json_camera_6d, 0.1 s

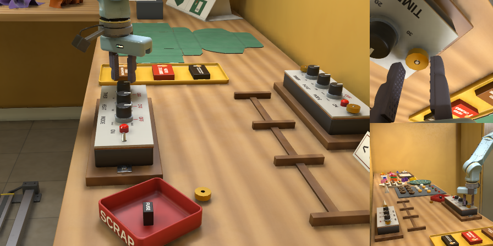R -145 -106 958, -2 91 42, -89 -21 40, 31. Camera 398, 3 -91 -42
{"arm": {"position": [-0.145, -0.106, 0.958], "rotation": [-0.453, 0.367, -0.812, -0.891, -0.210, 0.402], "gripper": 0.031}}

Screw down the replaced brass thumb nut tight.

{"arm": {"position": [-0.148, -0.103, 0.951], "rotation": [0.018, 0.425, -0.905, -1.000, -0.015, -0.027], "gripper": 0.031}}
